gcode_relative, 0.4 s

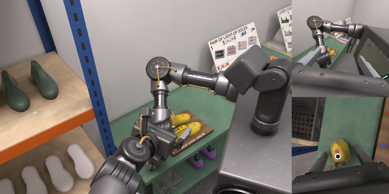R 448 -120 32, 37 -6 -93, -16 -99 0, 79. L 298 42 474, -10 -94 -33, -99 13 -8, 110. Base. Camera 97 551 1019, 36 -69 -62, -91 -41 -8

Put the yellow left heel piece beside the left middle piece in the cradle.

T1 G91 G1 X0.6 Y-0.1 Z-5.0 A0.0 B0.0 C-0.3 S79.4
